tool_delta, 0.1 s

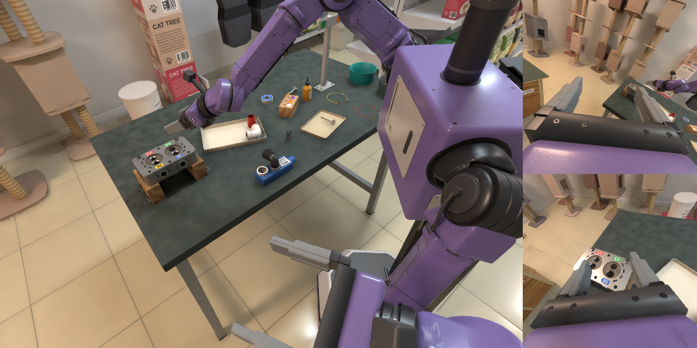R -279 467 700, -82 50 29, 33 0 94, 70. L -21 330 145, -90 7 43, 42 -17 89, 94. Camera 695, -5 71 71, 100 8 0

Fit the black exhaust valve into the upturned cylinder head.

done
